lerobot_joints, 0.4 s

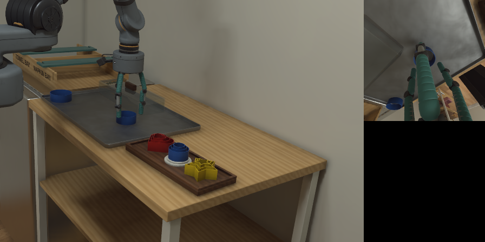R joints -6 -16 51 102 -8 31 14, 567 155 895, -1 -1 -100, 1 -100 1, 83. Torso joints 853. Camera -185 -1093 1397, 59 74 -34, 80 -60 8
{"j1.pos": -5.9, "j2.pos": -15.9, "j3.pos": 51.2, "j4.pos": 102.5, "j5.pos": -8.2, "j6.pos": 31.2, "j7.pos": 13.6, "grip.pos": 64, "t1.pos": 853.2}

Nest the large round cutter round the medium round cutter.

{"j1.pos": -5.9, "j2.pos": -15.7, "j3.pos": 54.4, "j4.pos": 101.6, "j5.pos": -7.5, "j6.pos": 28.3, "j7.pos": 14.2, "grip.pos": 65, "t1.pos": 853.3}
